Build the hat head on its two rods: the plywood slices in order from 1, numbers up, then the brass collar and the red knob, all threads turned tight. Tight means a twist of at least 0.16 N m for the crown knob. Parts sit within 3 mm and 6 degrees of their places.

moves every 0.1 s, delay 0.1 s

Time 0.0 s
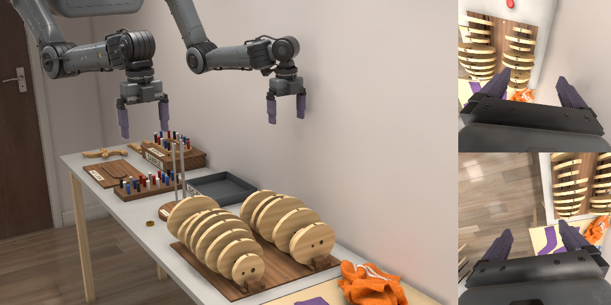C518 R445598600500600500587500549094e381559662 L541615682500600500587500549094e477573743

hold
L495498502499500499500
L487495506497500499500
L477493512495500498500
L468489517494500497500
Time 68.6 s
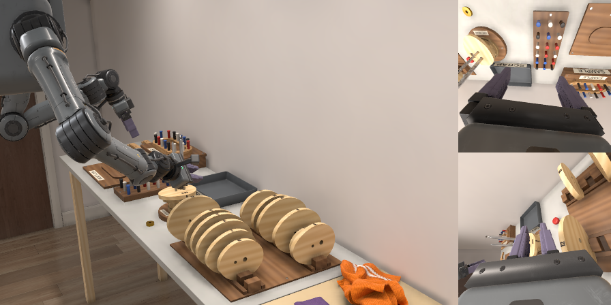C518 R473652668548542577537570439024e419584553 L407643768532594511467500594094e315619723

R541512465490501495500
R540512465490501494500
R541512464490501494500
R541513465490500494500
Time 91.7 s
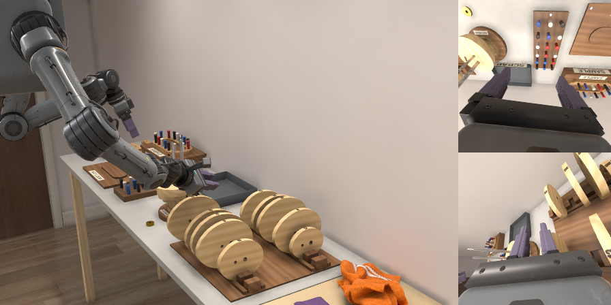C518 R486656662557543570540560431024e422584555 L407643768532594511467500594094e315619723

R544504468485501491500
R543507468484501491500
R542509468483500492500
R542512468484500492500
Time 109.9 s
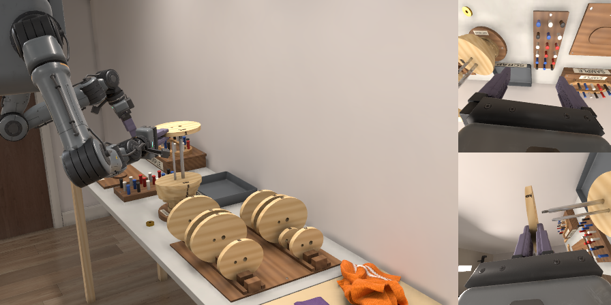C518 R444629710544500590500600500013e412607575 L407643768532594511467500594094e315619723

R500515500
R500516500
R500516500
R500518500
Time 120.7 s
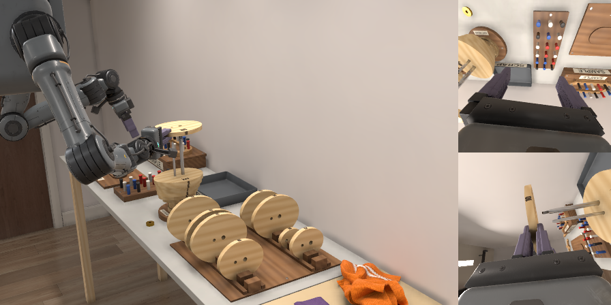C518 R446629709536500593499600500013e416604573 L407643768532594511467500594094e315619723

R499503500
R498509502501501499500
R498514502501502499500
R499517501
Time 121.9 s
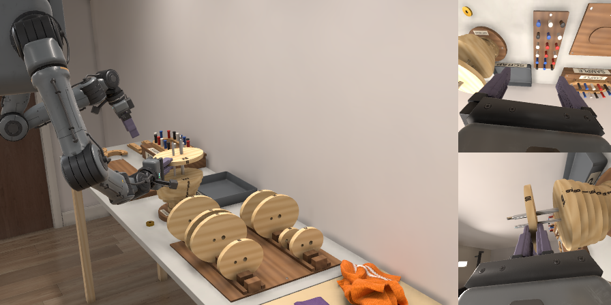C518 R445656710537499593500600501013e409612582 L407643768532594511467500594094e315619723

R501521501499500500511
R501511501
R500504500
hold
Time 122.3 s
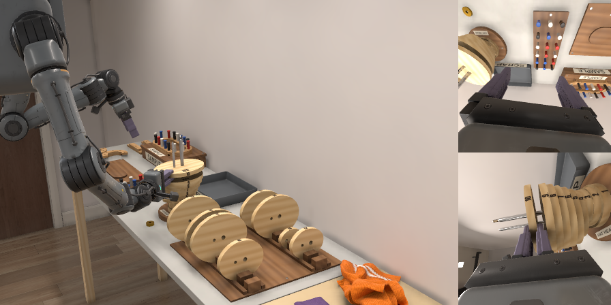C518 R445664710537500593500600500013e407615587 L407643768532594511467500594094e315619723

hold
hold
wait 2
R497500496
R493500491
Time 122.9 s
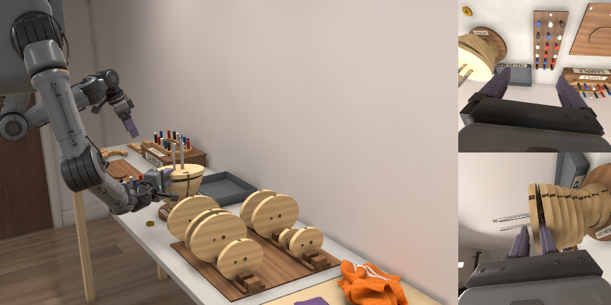C518 R445664710537500593500600500025e407615587 L407643768532594511467500594094e315619723

R488500486
R485500481
R486500477498500499500
R489500475495500497500e501489477
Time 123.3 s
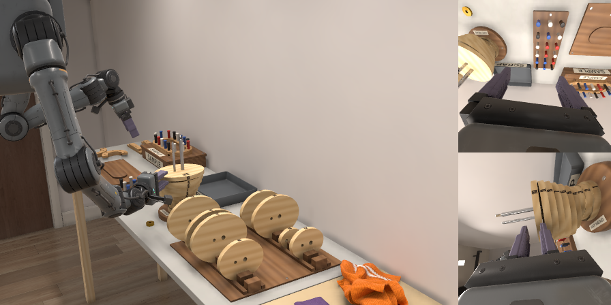C518 R440664703537500593500600499024e405614582 L407643768532594511467500594094e315619723

R495500472492500495500e506485474
R500499468488500493500e507481472
R502499465486501492500e507477470
R503500464485501491500e506476471
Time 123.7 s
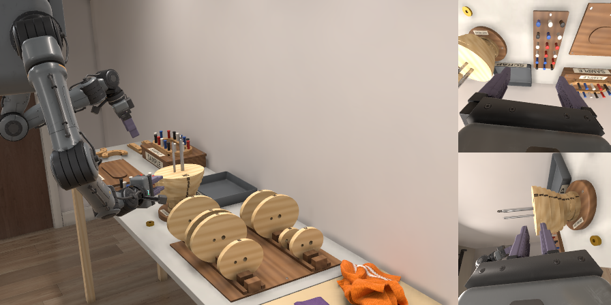C518 R439664690538511592509598485024e406607571 L407643768533594511467500594094e315619723

R505499464485500491500
R506499465485500492500
R508498465484501492500
R509498466484501491500
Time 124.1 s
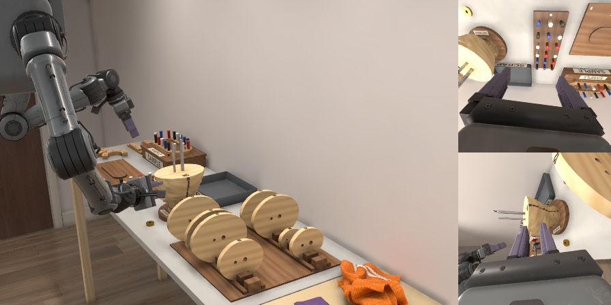C518 R442664674542526587522590463024e409596559 L407643768533594511467500594094e315619723

R510497467485500491500
R512497468485500491500
R514496469484501491500
R515496469484501491500
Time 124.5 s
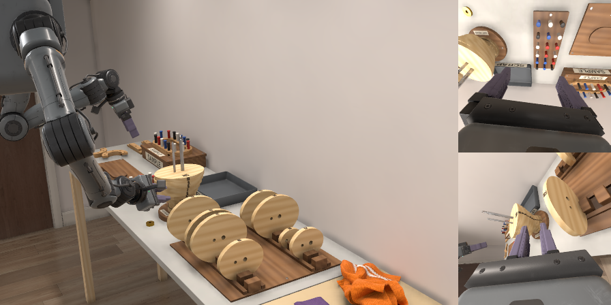C518 R447663659547539579534575443024e411585550 L407643768532594511467500594094e315619723

R515496469485501491500
R516497469485501492500
R516499469485501492500
R515501469485501491500
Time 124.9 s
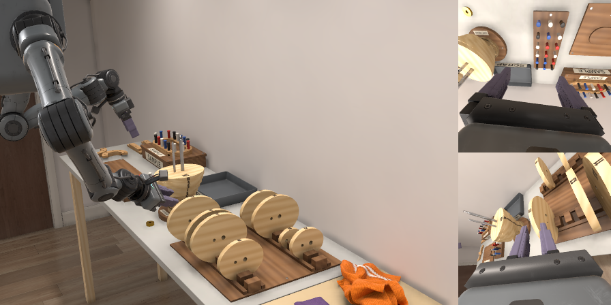C518 R454661646554549568542554427024e412576544 L407643768532594511467500594094e315619723

R514504469484501491500
R513507470484500491500
R514509469484500491500
R513511469485501492500
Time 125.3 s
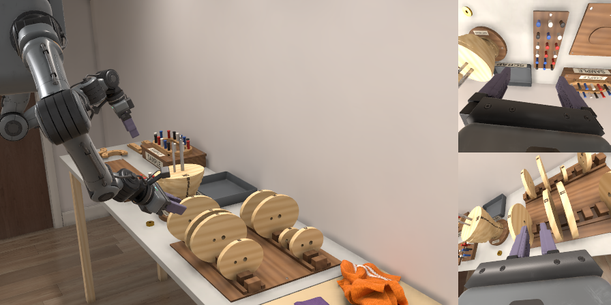C518 R461663632562555555548529417024e412571542 L407643768532594511467500594094e315619723

R511513472486501492500
R510513475487501493500
R507510481490501495500
R504507487494501496500
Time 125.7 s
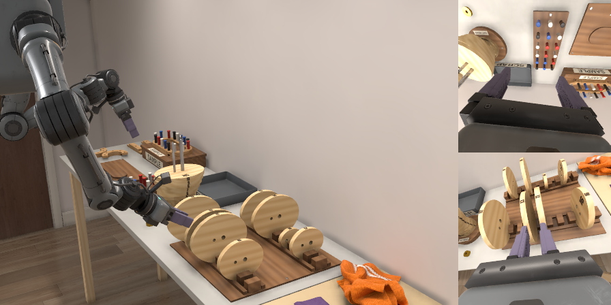C518 R466668621569558543549506413024e412571542 L407643768532594511467500594094e315619723

R502505493497500498500
R501503497498500499500
hold
hold
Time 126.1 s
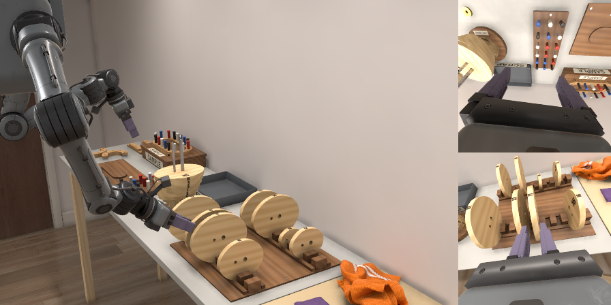C518 R467670618571557540549500413024e411572542 L407643768532594511467500594094e315619723

hold
R505504502
R510507505
R513510507
R514512508e507512509
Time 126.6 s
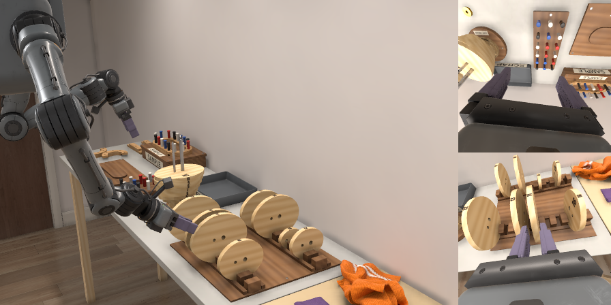C518 R469672619572557540549500413024e412574543 L407643768532594511467500594094e315619723

R513510507
R510507505
hold
hold
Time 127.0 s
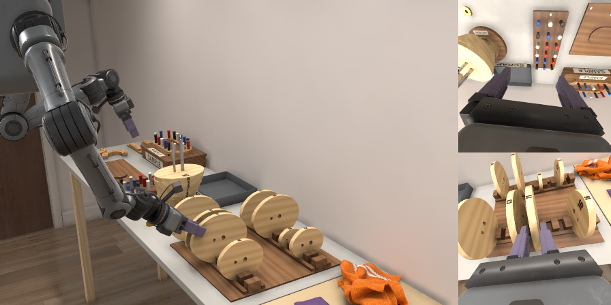C518 R475676622572557540549500413024e414579546 L407643768532594511467500594094e315619723

R500500500
R500500500499500500476
hold
hold
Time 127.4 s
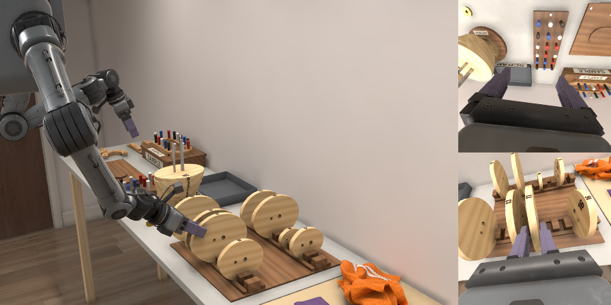C518 R475676622571558540549500413024e414579547 L407643768532594511467500594094e315619723

hold
hold
hold
hold
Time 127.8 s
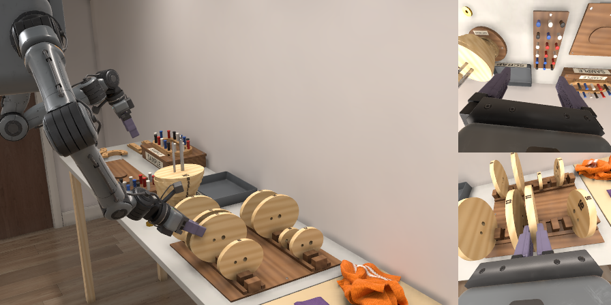C518 R475676622572558540549500413014e414579547 L407643768532594511467500594094e315619723

hold
R500495500
R500485500
R501471500501500499500
R501460500502500499500
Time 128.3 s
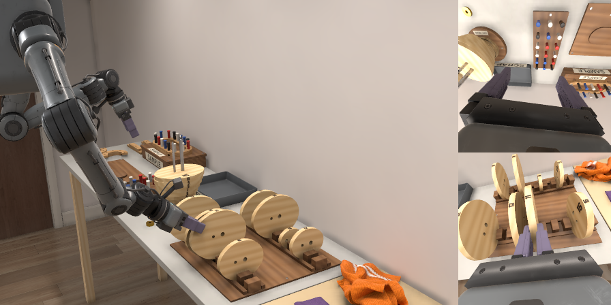C518 R475672622571558539549500413013e414577545 L407643768532594511467500594094e315619723

R501452500503500500500
R501448501504500501500
R500446501504500502500
R499446501505499502500
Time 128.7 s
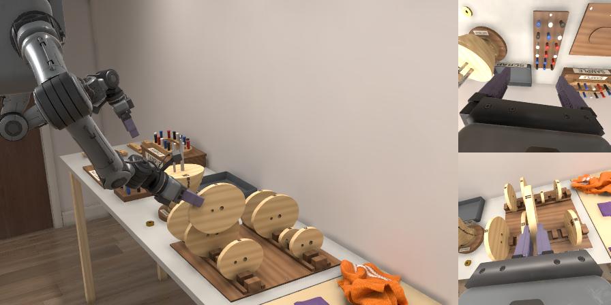C518 R475651622570557542548504413013e414562539 L407643768532594511467500594094e315619723

R500446503506500502500
R499448507508500503500
R497453513511500505500
R494461518514500506500
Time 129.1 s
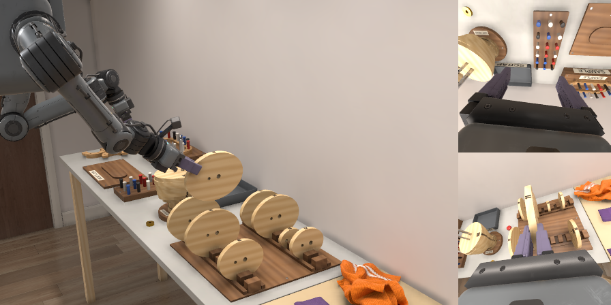C518 R474628624567557547548516414013e412541535 L407643768533594511467500594094e315619723

R493472522515500507500
R492484526516499508500
R492493528517500508500
R492499529517500508500
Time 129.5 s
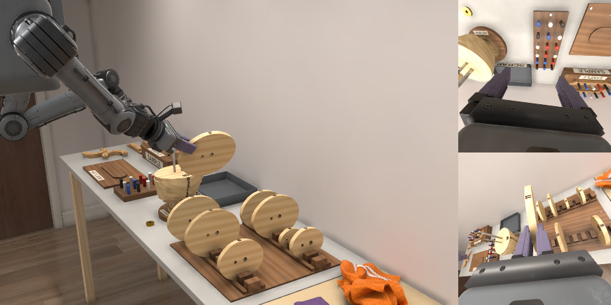C518 R470618634560553560545540420013e411534534 L407643768532594511467500594094e315619723

R492503529517500508500
R492504528517500508500
R491505528517500508500
R491504528516500508500
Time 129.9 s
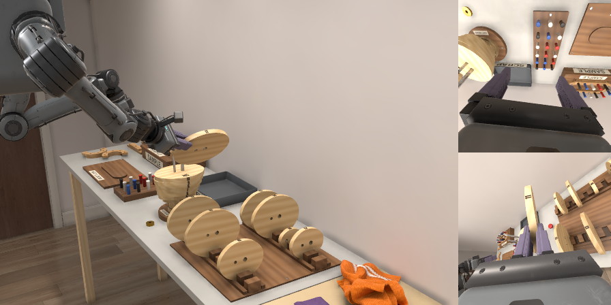C518 R466619647553544572537565433013e414544535 L407643768532594511467500594094e315619723

R492504528516500508500
R492504528517500508500
R491503528517500508500
R491503528516500508500e506530512
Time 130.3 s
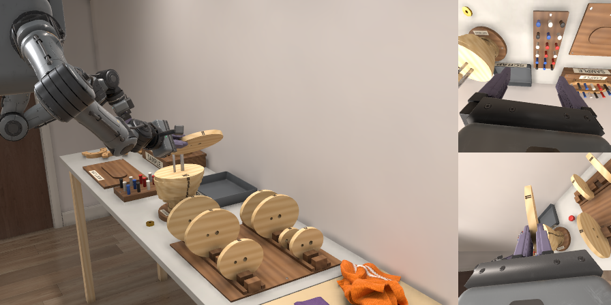C518 R462621659548532582527583452013e416558539 L407643768532594511467500594094e315619723

R491504529516500508500
R491504532517500508500
R489505537517500509500
R487505543516500508500
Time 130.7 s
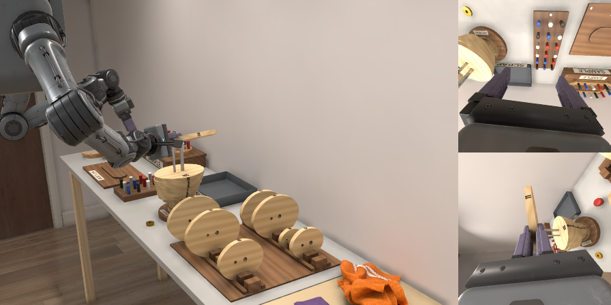C518 R458623673545517588515595474013e418572545 L407643768532594511467500594094e315619723

R486507548514500507500
R485507550512500506500
R486507549509500504500
R487507545507500503500e498534538
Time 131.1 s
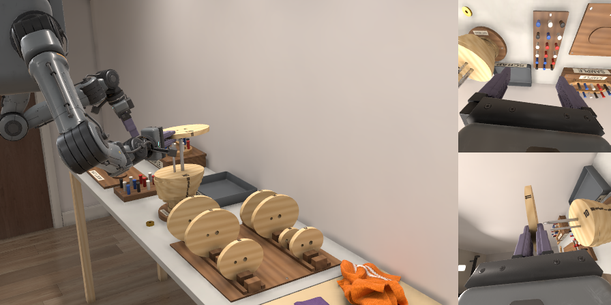C518 R451626694544505590504600493013e416593559 L407643768532594511467500594094e315619723

R489505537505500502500e499526532
R492503526503500501500
R495502516502500501500
R497501508
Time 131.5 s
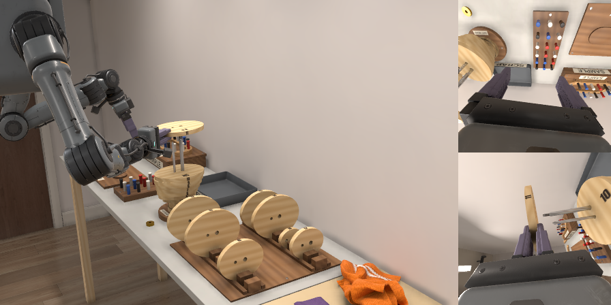C518 R446628708544501590500600499013e415605573 L407643768532594511467500594094e315619723

R499500504
hold
hold
hold
R499506501501500499500
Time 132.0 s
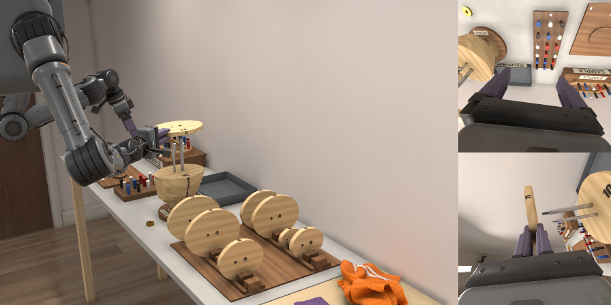C518 R445628710544501590500600499013e414606575 L407643768532594511467500594094e315619723

R499513502502501499500
R499516501
R499516500
R500517500
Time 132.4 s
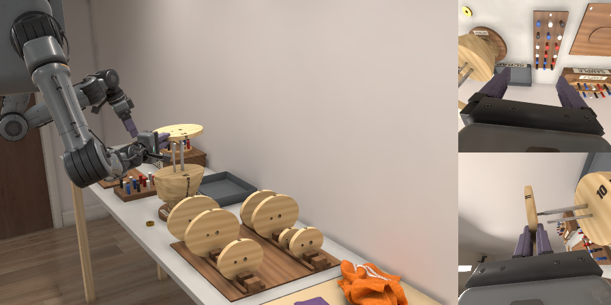C518 R445633710544499590500600501013e412608577 L407643768532594511467500594094e315619723

R500517500
R500521500
R500527500
R500534501
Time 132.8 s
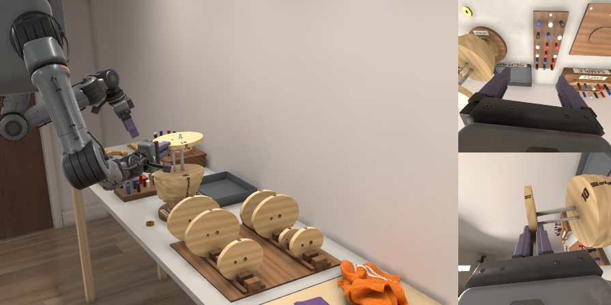C518 R445641710544499590501600501013e410610579 L407643768532594511467500594094e315619723

R500540501
R500536500
R500525500500500501510
R501514500
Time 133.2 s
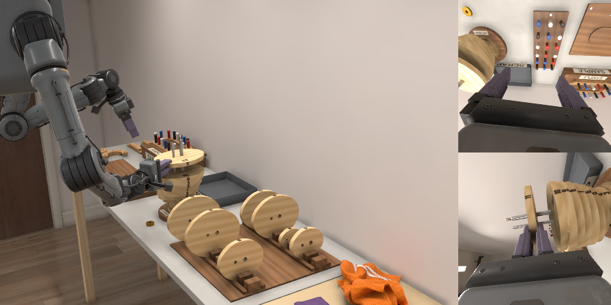C518 R445657710544499590501600501014e407614585 L407643768532594511467500594094e315619723

R501506500
R500502500
hold
R500500500
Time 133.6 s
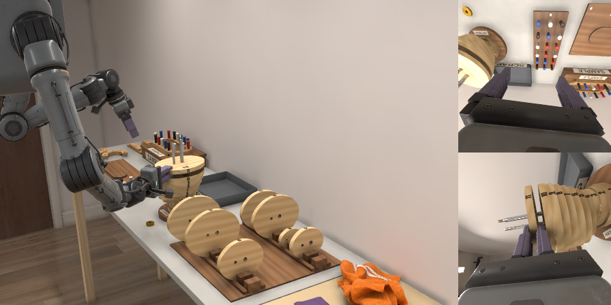C518 R445661710544499590500600501022e406615587 L407643768532594511467500594094e315619723

hold
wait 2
R498500496
R495500491
R491500484
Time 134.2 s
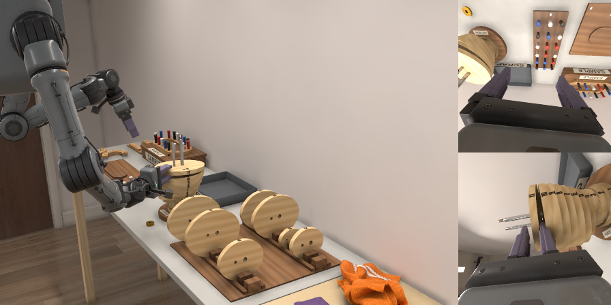C518 R444661709544499590500600501024e406615587 L407643768532594511467500594094e315619723

R489500480499500499500
R490500477497500499500e501491480
R492500476495499498500
R495500476492499496500
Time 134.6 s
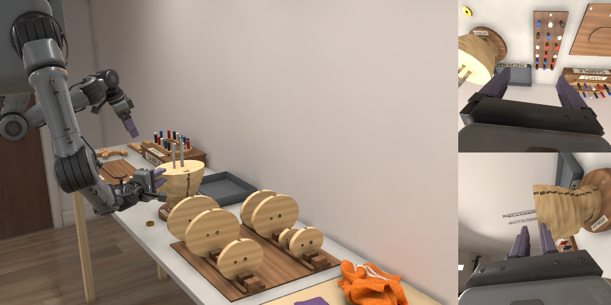C518 R440661700544502590501600498024e405613580 L407643768532594511467500594094e315619723

R497502476488499495500
R499502475485498494500
R501501475484498493500
R501500476483498493500
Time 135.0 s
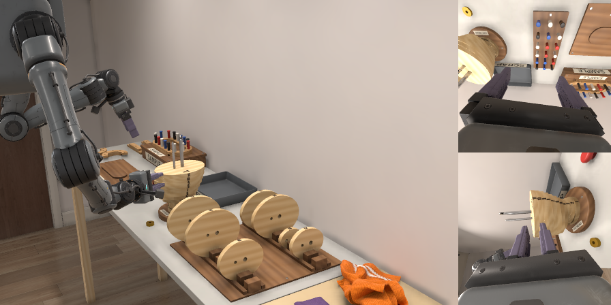C518 R440661689543515589510597479024e408606569 L407643768532594511467500594094e315619723

R501500479483498493500
R503500481483499493500
R503500482483499494500
R504500484484498494500
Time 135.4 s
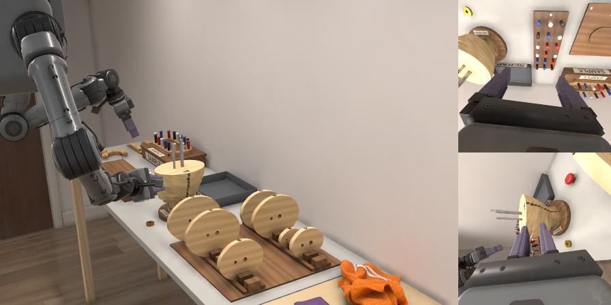C518 R441662680544532584521587455024e412597560 L407643768533594511467500594094e315619723

R505499486484498493500
R506499487483498493500
R505499487483499493500
R506499487484499493500
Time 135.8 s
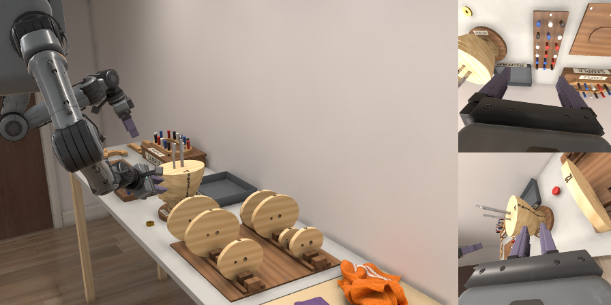C518 R443661673546547575532570436024e414591556 L407643768532594511467500594094e315619723

R506499487484498494500
R506500487483498494500
R506501486483499493500
R505503485483499493500e504498501
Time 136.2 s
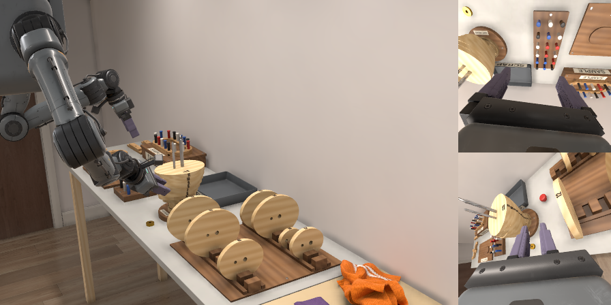C518 R446661667550560563540548422024e416588554 L407643768533594511467500594094e315619723

R505505485483498493500
R507506484483498493500
R506507484484499493500
R505508485485499494500
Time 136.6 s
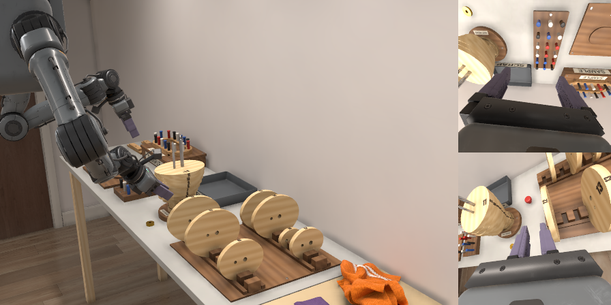C518 R449663661556567548546522414024e417588555 L407643768532594511467500594094e315619723

R504509486486499495500
R503507489489499496500
R502505493493500497500
R501503496496500498500
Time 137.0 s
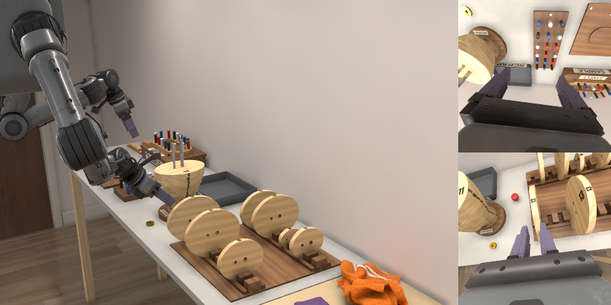C518 R451666655561571536549503413024e416590557 L407643768532594511467500594094e315619723

R501501498
hold
hold
hold
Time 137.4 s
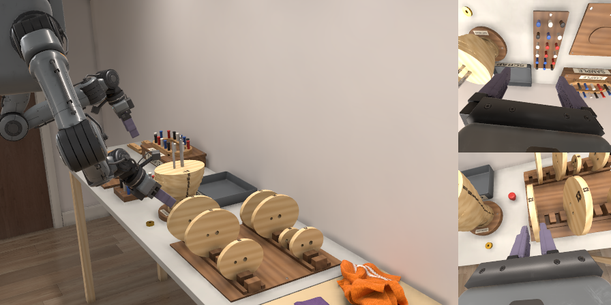C518 R451667654562571535549500413024e416591557 L407643768532594511467500594094e315619723

R504505502
R508509504
R511512506
R512514507
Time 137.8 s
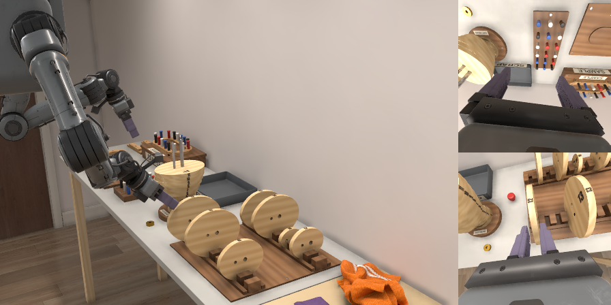C518 R453669656562571535549500413024e416592558 L407643768532594511467500594094e315619723

R511513506
R508509504
R504504502500501500500
hold
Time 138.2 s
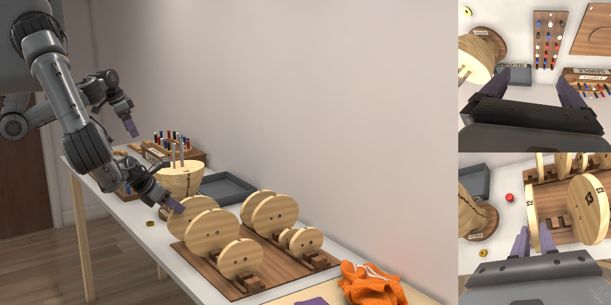C518 R457674658562571535549500413024e418594561 L407643768532594511467500594094e315619723

hold
R500500499500500500477
hold
hold
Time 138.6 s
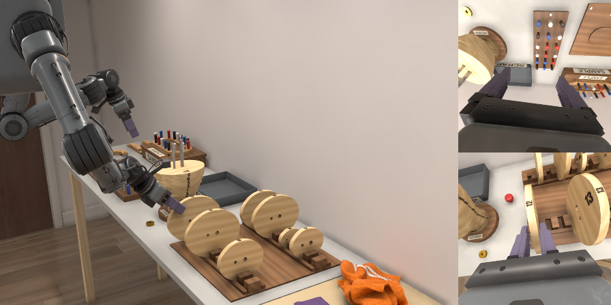C518 R457674658562570534548500412024e418595562 L407643768532594511467500594094e315619723

hold
hold
hold
R500499500
R499491500
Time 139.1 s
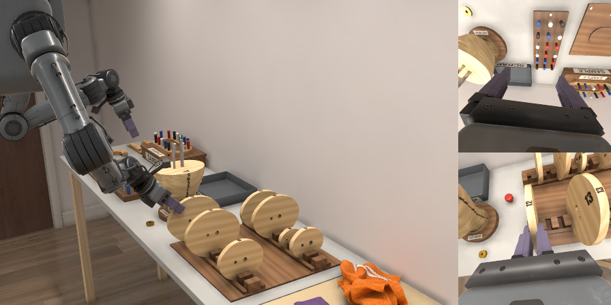C518 R457674658562570534548500412014e418595562 L407643768532594511467500594094e315619723

R500480501
R501472501
R501469501501500500500
R500473502505500502500
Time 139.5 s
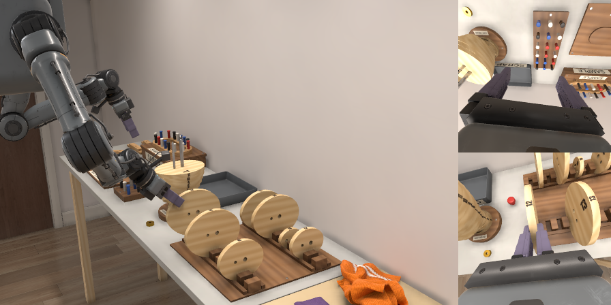C518 R457667658562571534548500412013e418592560 L407643768532594511467500594094e315619723

R499479504508499503500
R499478507512499505500
R499473509515500507500
R498471508516500508500
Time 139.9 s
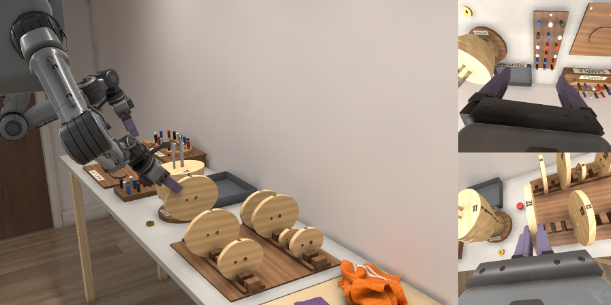C518 R457657660558570542548513413013e420585554 L407643768532594511467500594094e315619723

R498471508516500508500
R498470509516500508500
R498470509516500508500
R498471509517500508500
